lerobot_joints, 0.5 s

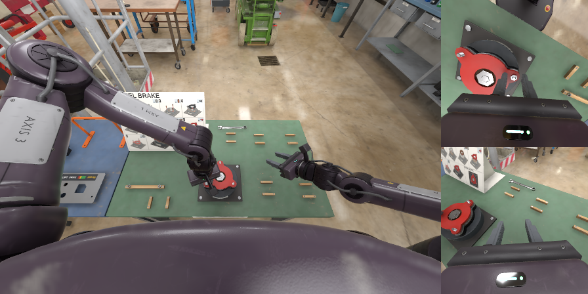R joints 75 87 -125 123 7 -6 -117, 433 -227 137, 64 50 -59, 61 -79 0, 46. L joints 100 14 -129 115 -52 -5 -154, 342 58 89, 0 0 -100, -35 94 0, 31. Torso joints 890. Base. Head 0 57. Camera 125 -2 707, 54 0 -84, 0 -100 0
{"right_j1.pos": 74.6, "right_j2.pos": 86.8, "right_j3.pos": -124.5, "right_j4.pos": 123.2, "right_j5.pos": 7.3, "right_j6.pos": -6.1, "right_j7.pos": -117.3, "right_grip.pos": 42, "left_j1.pos": 99.9, "left_j2.pos": 14.2, "left_j3.pos": -129.4, "left_j4.pos": 114.5, "left_j5.pos": -52.4, "left_j6.pos": -5.4, "left_j7.pos": -154.3, "left_grip.pos": 28, "t1.pos": 889.7, "forward.pos": 0.0, "left.pos": 0.0, "turn_left.pos": 0.0, "pan.pos": -0.1, "tilt.pos": 57.2}

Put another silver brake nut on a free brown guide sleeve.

{"right_j1.pos": 74.6, "right_j2.pos": 86.8, "right_j3.pos": -124.5, "right_j4.pos": 123.3, "right_j5.pos": 7.3, "right_j6.pos": -6.1, "right_j7.pos": -117.3, "right_grip.pos": 42, "left_j1.pos": 99.0, "left_j2.pos": 23.8, "left_j3.pos": -125.2, "left_j4.pos": 118.7, "left_j5.pos": -58.2, "left_j6.pos": -7.2, "left_j7.pos": -120.3, "left_grip.pos": 28, "t1.pos": 889.7, "forward.pos": -0.2, "left.pos": 0.1, "turn_left.pos": 0.0, "pan.pos": -0.1, "tilt.pos": 57.2}
